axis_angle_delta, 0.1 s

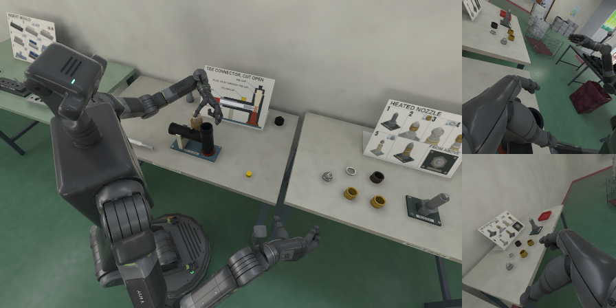R 428 -410 322, 71 54 -45, 65 -75 13, 96, tips 15 -12 123, 21 106 124, 4 106 125, -13 107 122, -28 104 102. L 414 211 252, -69 -58 -44, -66 74 7, 95, tips 15 7 124, 24 -102 125, 6 -103 125, -10 -40 67, -22 -39 60. Base. Camera 113 -522 996, 32 52 -79, 87 -49 3

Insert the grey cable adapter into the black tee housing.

right position: 0.0 0.0 0.0; thumb: 0.0 0.0 0.0
left position: -0.2 2.9 0.1; rotation: 0.16 0.11 0.98 6.0; gripper: 7.4; thumb: 0.0 -1.0 0.0; index: 0.0 1.2 0.0; middle: 0.0 1.2 0.0; ring: 0.0 0.0 -0.1; little: 0.0 0.0 0.0
base: 0.0 0.0 0.0
